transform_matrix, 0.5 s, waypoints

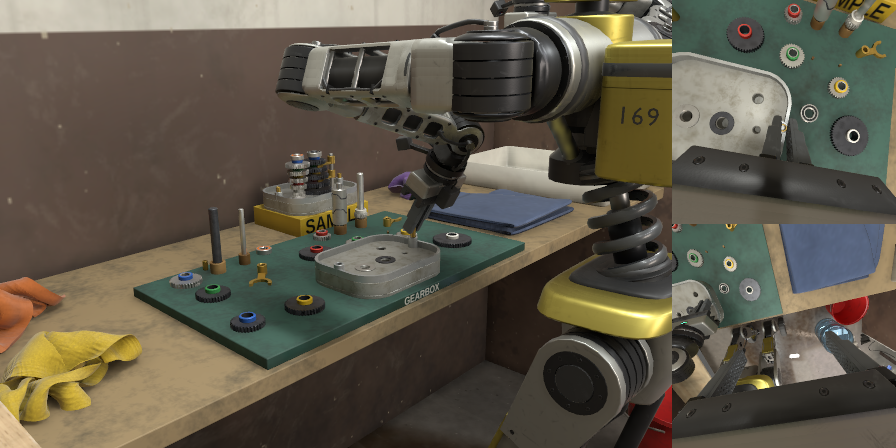R 280 -270 1139, 0 0 -100, 0 -100 0, 110. L 362 -28 889, 50 0 -87, 0 -100 0, 9. Base. Camera -356 856 1228, 69 -66 -28, -70 -72 -3
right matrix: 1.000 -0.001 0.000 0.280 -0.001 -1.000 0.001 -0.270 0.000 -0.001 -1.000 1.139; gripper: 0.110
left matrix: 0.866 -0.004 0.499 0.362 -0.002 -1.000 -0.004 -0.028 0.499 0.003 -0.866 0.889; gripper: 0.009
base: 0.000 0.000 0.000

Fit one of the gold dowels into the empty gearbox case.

right matrix: 1.000 -0.001 0.000 0.279 -0.001 -1.000 0.001 -0.270 0.000 -0.001 -1.000 1.139
left matrix: 0.865 -0.008 0.501 0.362 -0.007 -1.000 -0.004 -0.028 0.502 0.000 -0.865 0.883; gripper: 0.000
base: -0.001 0.000 0.000
